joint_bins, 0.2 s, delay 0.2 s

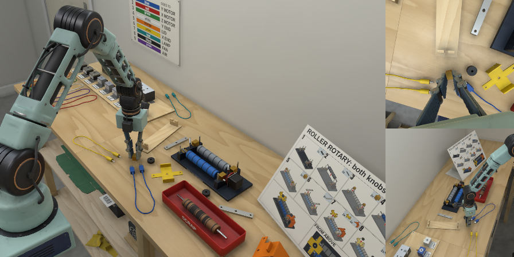R joints -24 45 6 101 -7 34 -2, 475 237 31, 0 0 -100, 59 -81 0, 17. Torso joints 435. Base. Camera -72 -739 888, 54 63 -56, 77 -64 2

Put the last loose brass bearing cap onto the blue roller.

128 124 128 128 129 132 129 0 128 128 128 128
